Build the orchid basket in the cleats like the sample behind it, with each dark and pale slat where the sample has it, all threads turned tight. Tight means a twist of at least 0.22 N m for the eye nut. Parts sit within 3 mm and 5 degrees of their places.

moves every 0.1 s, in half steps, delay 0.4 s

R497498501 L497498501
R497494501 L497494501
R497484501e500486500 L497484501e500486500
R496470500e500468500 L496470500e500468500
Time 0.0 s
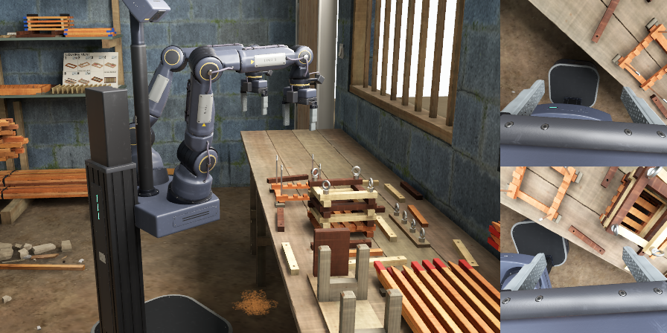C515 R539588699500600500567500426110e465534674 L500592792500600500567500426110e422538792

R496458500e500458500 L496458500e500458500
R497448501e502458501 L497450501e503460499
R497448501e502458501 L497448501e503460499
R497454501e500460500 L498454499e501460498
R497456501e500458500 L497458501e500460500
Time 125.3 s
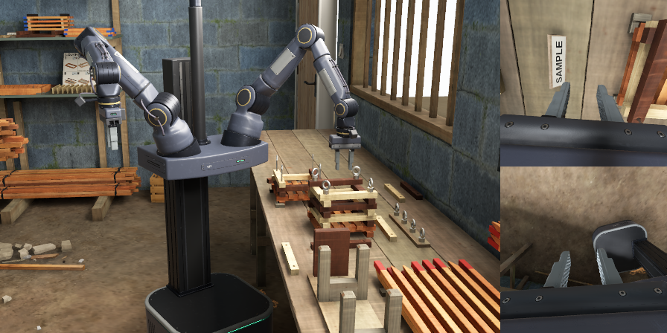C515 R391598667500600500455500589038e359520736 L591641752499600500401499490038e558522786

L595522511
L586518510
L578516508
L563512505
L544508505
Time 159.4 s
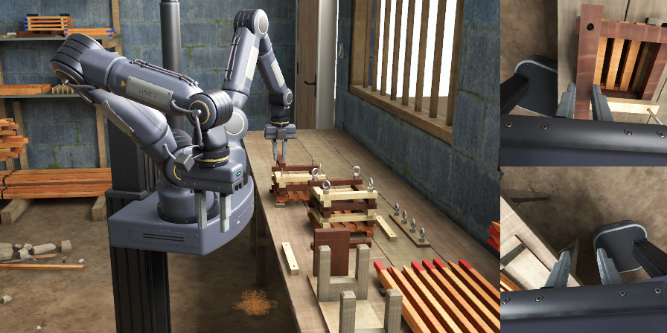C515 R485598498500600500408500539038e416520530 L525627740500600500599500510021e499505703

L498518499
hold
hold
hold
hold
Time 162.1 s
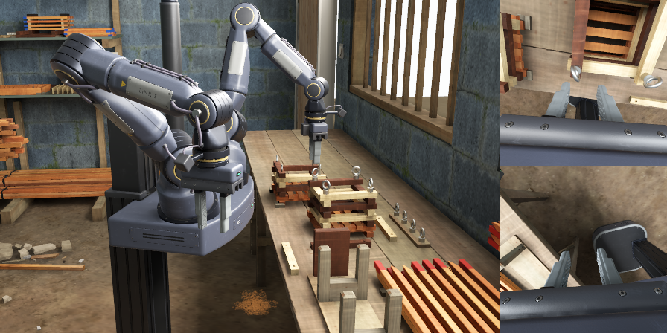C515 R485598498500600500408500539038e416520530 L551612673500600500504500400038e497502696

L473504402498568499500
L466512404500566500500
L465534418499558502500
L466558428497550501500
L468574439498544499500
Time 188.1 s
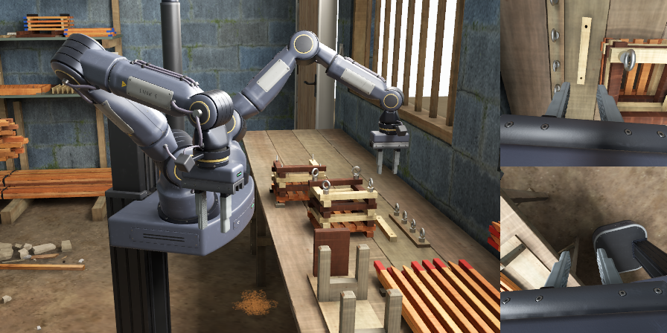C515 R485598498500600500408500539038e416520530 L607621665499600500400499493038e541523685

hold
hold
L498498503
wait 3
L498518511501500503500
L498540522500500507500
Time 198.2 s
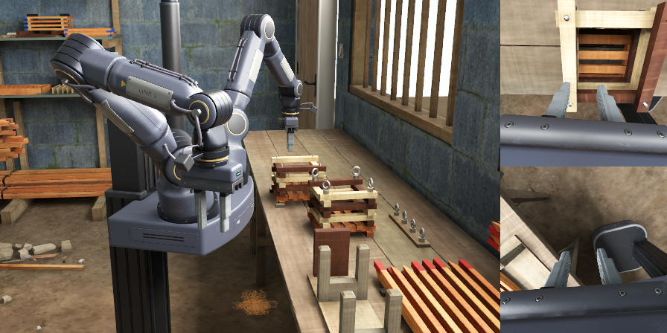C515 R485598498500600500408500539038e416520530 L538620751500600500498500400036e503507706

L563488417500530500500
L562488416498530499500
L562486416498530499500
L563486417500528500500
L562488419500528500500
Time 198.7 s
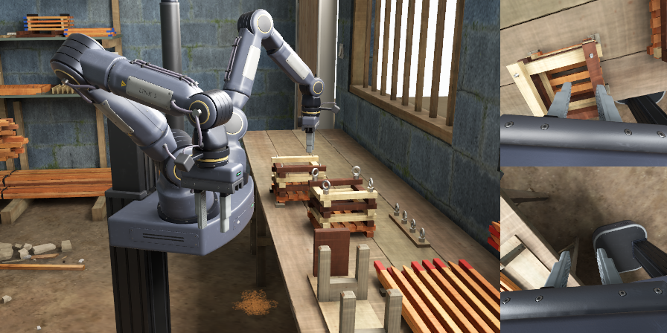C515 R485598498500600500408500539038e416520530 L555616729500600501471501404035e504505702

L563488417498530499500
L562490419498530499500
L562494416500530500500
L562496416500528500500
L562498419498528499500
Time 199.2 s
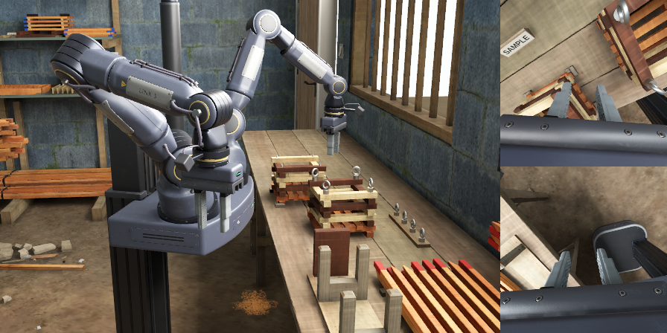C515 R485598498500600500408500539038e416520530 L573613706500600500445500416035e511507699

L562500419498530499500
L562500419500530500500
L562498416500530500500
L562500416498530499500
L562506419498530499500
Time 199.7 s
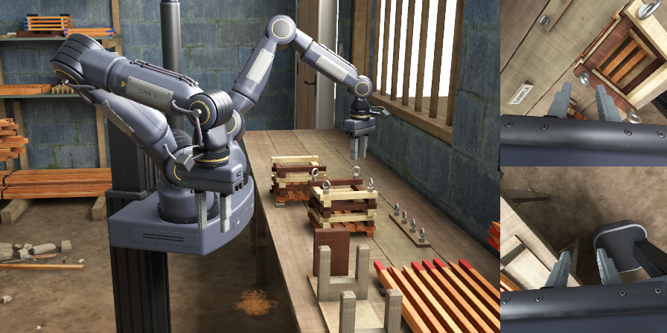C515 R485598498500600500408500539038e416520530 L591612683500600500424500435035e525512692

L559524424501528498500
L552544431501524498500
L546560437498522499500
L545572441498522499500
L543574444498520499500
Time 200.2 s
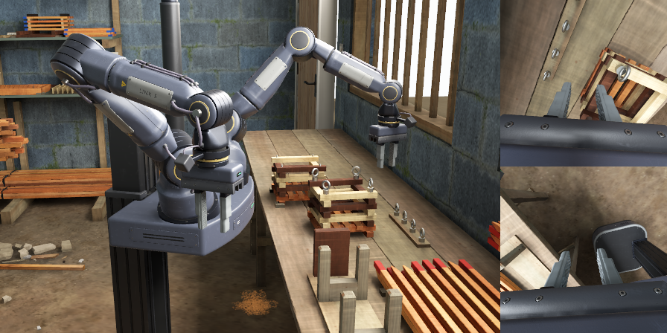C515 R485598498500600500408500539038e416520530 L608615661500600500409500459035e541522682

L542574446501520498500
L538570448501520498500
L535562453498516499500
L527548465498512499500
L517534478499510497500
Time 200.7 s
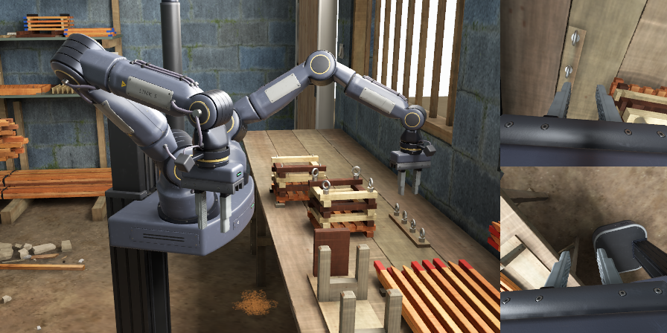C515 R485598498500600500408500539038e416520531 L621634644499600500402500478035e556541670

L508516488
hold
L499498502500500500500
hold
hold
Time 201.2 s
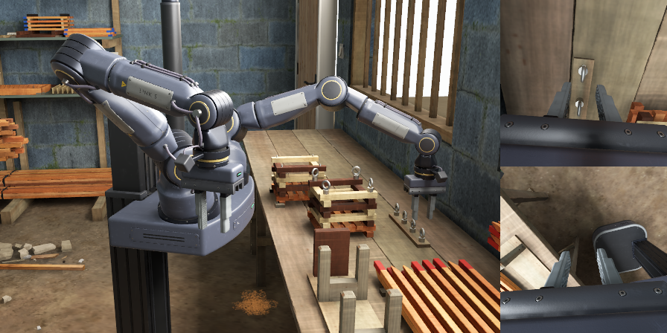C515 R485598498500600500408500539038e416520531 L628646635500600500401500489035e561556663

L498500503
hold
L500506500
L500520496
L499536494
L499546497
L498546499
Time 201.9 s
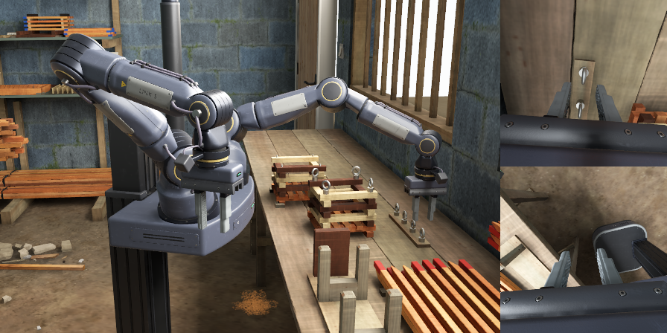C515 R485598498500600500408500539038e416520531 L628646635500600500401500489035e561556662

L499538502
L499524502
hold
L499500502
hold
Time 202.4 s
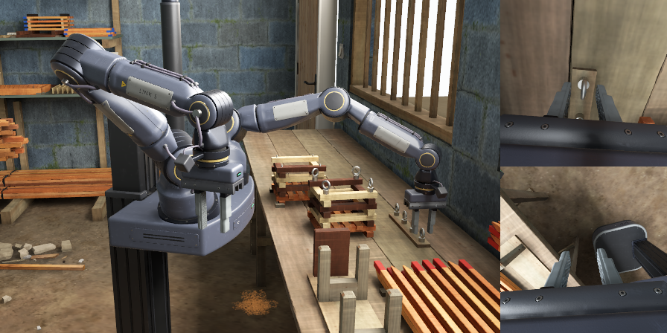C515 R485598498500600500408500539038e416520531 L628658634500600500401500489035e563564661

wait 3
L498498503
hold
L498498503
hold
hold
L499498502500500500465
hold
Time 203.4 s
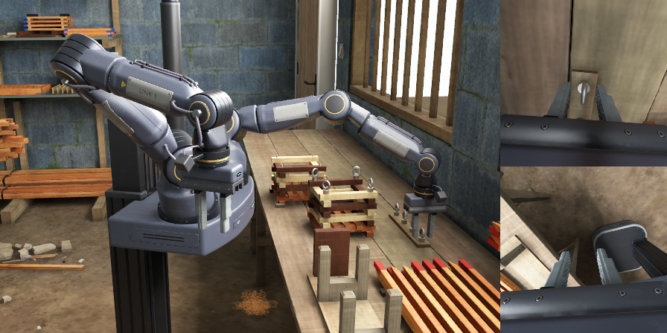C515 R485598498500600500408500539038e416520531 L628659634500600500401500489035e563565661

hold
hold
hold
hold
hold
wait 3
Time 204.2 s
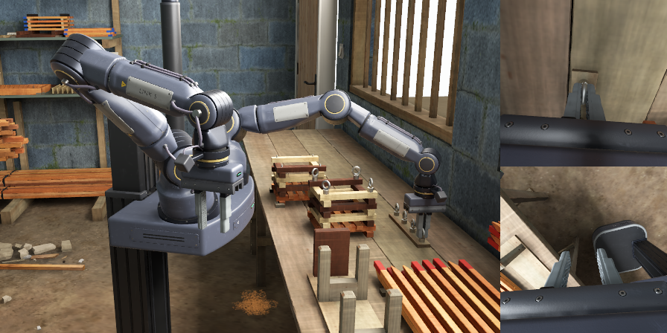C515 R485598498500600500408500539038e416520531 L628659634500600500401500489006e563565661

L497474501
L495448504500498500500
L489428517500494500500
L480418530500488500500
L467422548500480500500
L454430563499474502500
L452436571499472502500
L449436574500470500500
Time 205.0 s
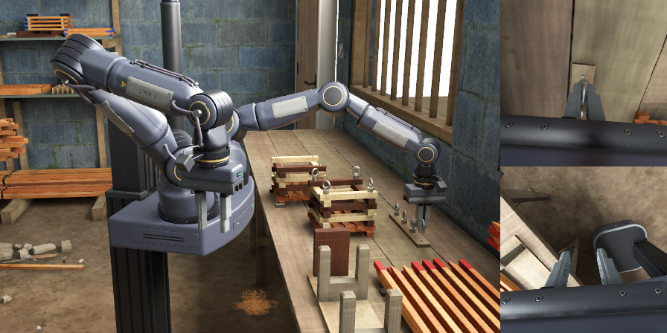C515 R485598498500600500408500539038e416520531 L627647636500600500401500486006e560552664

L449438574500470500500
L451438573499470502500
L452440571499470502500
L451440573502470501500
L449440574502470501500
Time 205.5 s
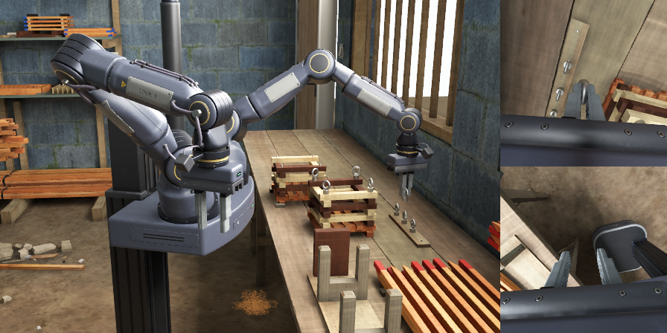C515 R485598498500600500408500539038e416520530 L614629654501600500408501461006e548530678

L449446574499470502500
L445460581500468500500
L442478586500466500500
L442492586499464502500
L441498588500464500500
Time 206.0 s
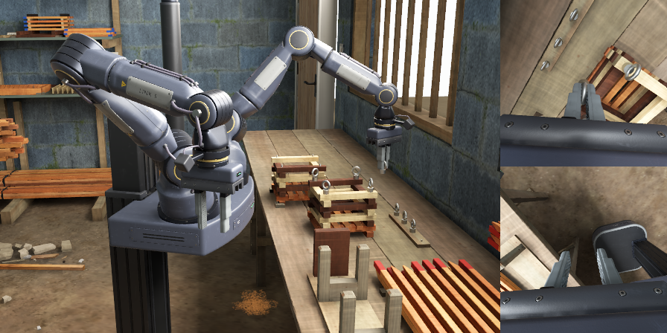C515 R485598498500600500408500539038e416520530 L601613673500600500423500437006e532515688

L440504590502464501500
L438508589502464501500
L440518585500464500500
L444526583500466500500
L446528580500468500500
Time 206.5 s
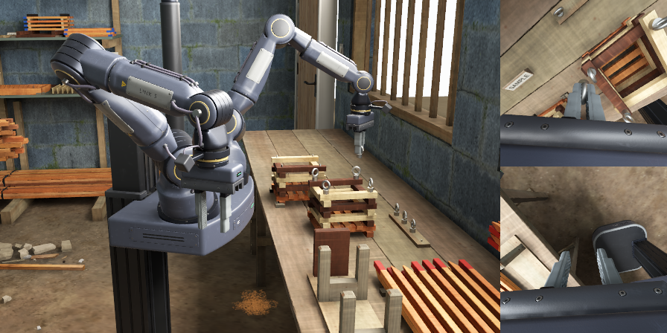C515 R485598498500600500408500539038e416520530 L585609696500600500447500415006e517509696

L452526571500472500500
L462520554500478500500
L472514539500482500500
L485506519
hold
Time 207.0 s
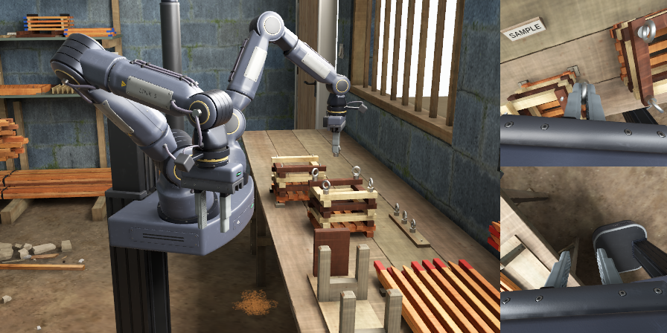C515 R485598498500600500408500539038e416520530 L570615718500600500477500403006e511508701

L499498502
hold
L499500502
L491504506
L482508512
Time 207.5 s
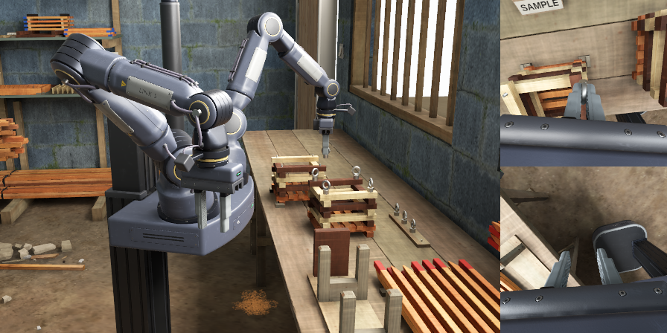C515 R485598498500600500408500539038e416520530 L565617726500600500487500401006e510508702

L479514517
L480518516
L487520508
L493516503
L499512502
L500510500
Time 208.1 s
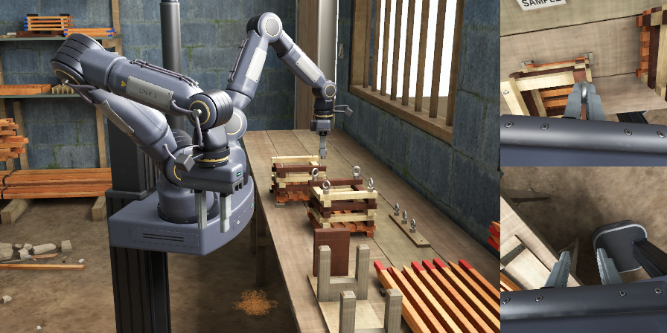C515 R485598498500600500408500539038e416520530 L562620728500600500487500401006e510508703

L500510500
L497510501
L499508502
L499504502500508500500
L499504502500546500500
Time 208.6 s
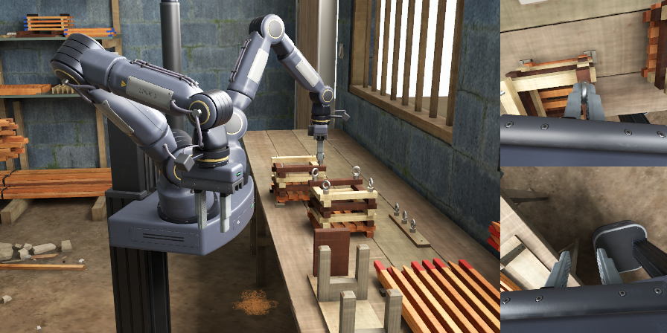C515 R485598498500600500408500539038e416520530 L561624729500600500487500401006e513510704

L499504502500588500500
L499504502500608500500
L499504502500612500500
L499504502500612500500
L499504502500614500500
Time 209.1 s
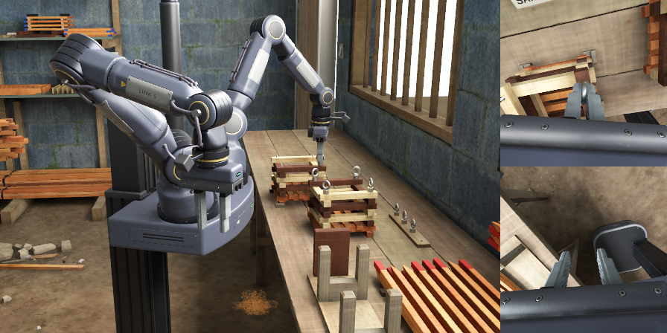C515 R485598498500600500408500539038e416520530 L561625729500600500465500406006e512510705

L499504502500612500500
L499504502500604500500
L499504502500564500500
L499504502500524500500
hold
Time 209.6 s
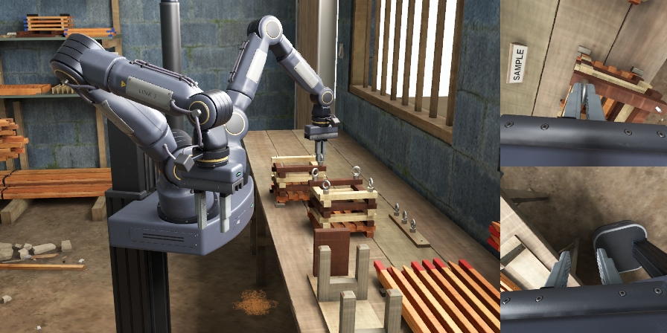C515 R485598498500600500408500539038e416520530 L561625729500600500401500484006e510511709

L497504501500502500500
hold
L499500502500500500500
hold
hold
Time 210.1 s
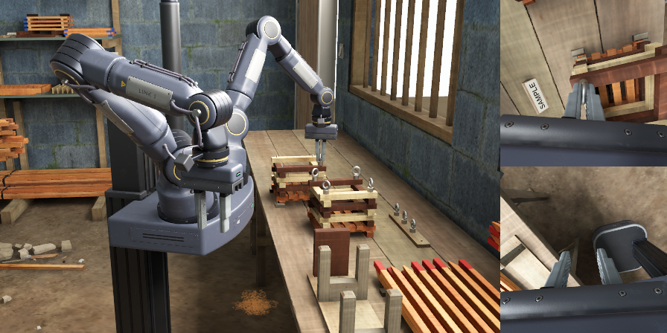C515 R485598498500600500408500539038e416520530 L561625729500600500403500522006e509511710

hold
L499500502500500500528
hold
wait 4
L498498499
L490498489500498500500
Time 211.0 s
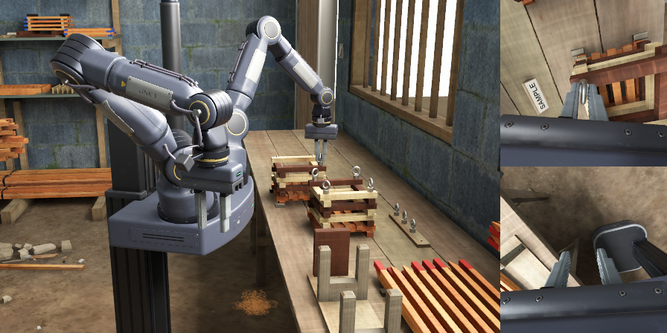C515 R485598498500600500408500539038e416520530 L561625729500600500403500523026e509511710

L478498479500496500500
L472500477500496500500
L475500484500496500500
L477500492500496500500
L474500500500496500500
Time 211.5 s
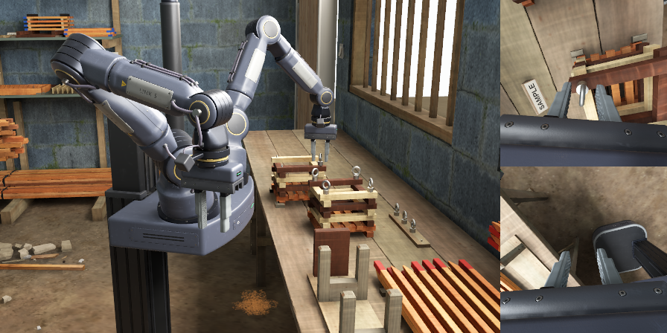C515 R485598498500600500408500539038e416520530 L559625727500600500402500521034e508510709

L474500511500494500500
L477498521
L485500526499496502500
L495500530499494502500
L502500534500494500500
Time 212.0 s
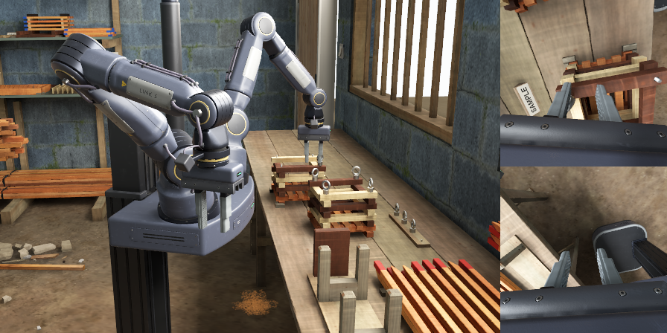C515 R485598498500600500408500539038e416520530 L553625725501600500402500517035e504508707

L507500533501494498500
L515500524500496500500
L521500516500496500500
L524500506500494500500
L524500499
